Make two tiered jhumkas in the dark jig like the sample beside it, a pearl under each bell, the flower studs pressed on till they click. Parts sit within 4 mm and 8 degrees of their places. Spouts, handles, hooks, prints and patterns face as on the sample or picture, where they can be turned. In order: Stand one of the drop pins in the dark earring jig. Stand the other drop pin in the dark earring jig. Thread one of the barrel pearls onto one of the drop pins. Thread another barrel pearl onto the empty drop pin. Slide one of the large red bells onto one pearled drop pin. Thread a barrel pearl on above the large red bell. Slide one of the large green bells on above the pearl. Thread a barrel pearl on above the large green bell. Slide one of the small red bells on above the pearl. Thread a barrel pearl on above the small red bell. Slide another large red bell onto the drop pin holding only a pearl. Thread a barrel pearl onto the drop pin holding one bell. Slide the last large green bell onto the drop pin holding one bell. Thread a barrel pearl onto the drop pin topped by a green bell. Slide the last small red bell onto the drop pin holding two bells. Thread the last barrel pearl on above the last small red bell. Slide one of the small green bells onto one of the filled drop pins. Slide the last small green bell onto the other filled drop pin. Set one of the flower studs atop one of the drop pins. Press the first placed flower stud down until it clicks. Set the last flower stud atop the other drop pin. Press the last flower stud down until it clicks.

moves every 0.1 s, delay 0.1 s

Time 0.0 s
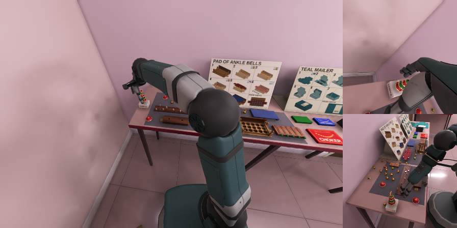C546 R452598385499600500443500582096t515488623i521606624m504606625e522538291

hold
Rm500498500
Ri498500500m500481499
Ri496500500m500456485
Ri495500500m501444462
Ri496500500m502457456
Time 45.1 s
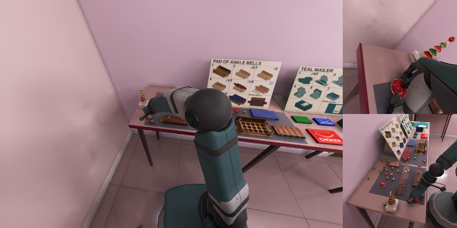C546 R462642380500600500446500584024t516520606i517573607m506544573e521540296

Rt500506499i501494499m500500497
Rt500505499m500500497
Rm500500497
Rm500500497
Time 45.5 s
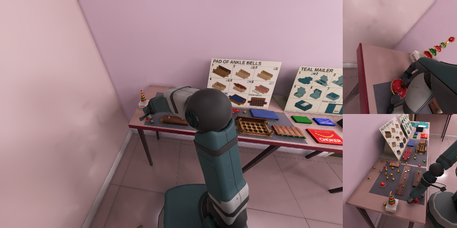C546 R462642380500600500446500584023t516520606i517573608m506544569e521540296

hold
Ri501494498m500500497
R500499500
R500487500t500504499i501495499m500500497
R502472500
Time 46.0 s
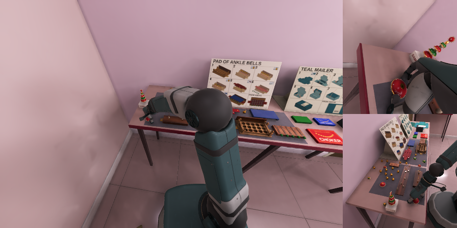C546 R462640379500600500446500584023t517520607i517573608m506544565e521540295

R509459499500501500500m500501498
R517452498500503500500i500496499
R528453496500504500500
R538458495500506500500
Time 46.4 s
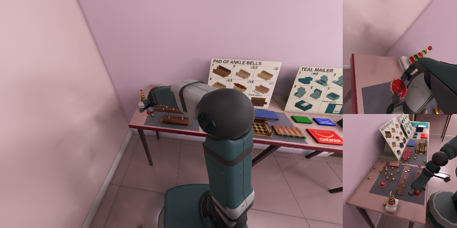C546 R469621379500600500449499586024t517520607i516573608m506545563e528534285

R546468495499508500500t500503499
R552477495499509500500
R556488494500510499500
R559496494500511499500m500500501
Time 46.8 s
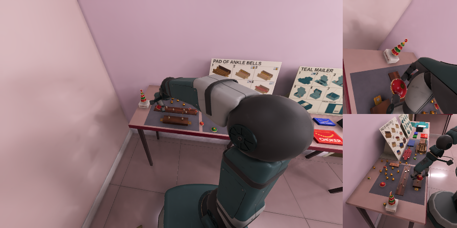C546 R489611376499600500461500592024t517520607i516573608m506545563e538530274

R560499494500512499500
R559500495500512499500t499503499
R551503496500511499500
R540507497499509499500
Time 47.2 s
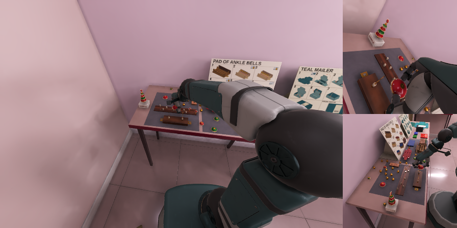C546 R512611373499600501477499597024t516520607i516573608m506545564e542529265

R524509499
R512508500500502499500
R505505501
R502502500
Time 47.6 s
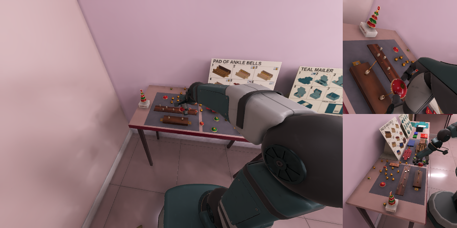C546 R518614373500600500481500598024t516520607i516573608m506545564e543529264

hold
hold
R501506499
R501512499
R500513499
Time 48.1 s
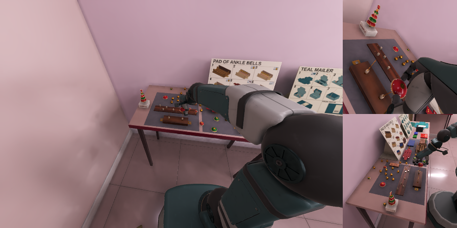C546 R518615373500600500481500598024t516520607i516573608m506545564e543529265

R500512500
R500510500
R500510500
R500517500
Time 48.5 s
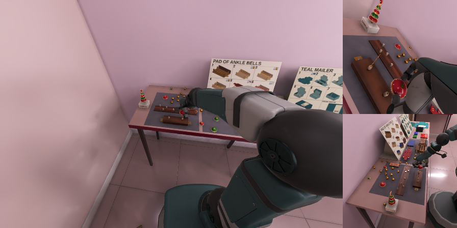C546 R518621372500600500481500598024t516520607i516573608m506545564e542529267

R500525500
R500528500
R500526500
R500518499
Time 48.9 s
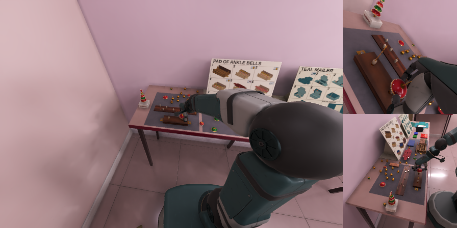C546 R518631372500600500481500598024t516520607i516573608m506545564e541530273

R500510500t500502500i501497499
R500504500t500501500i500499500
Rt500499500i500501500
Rt498497500i499504500
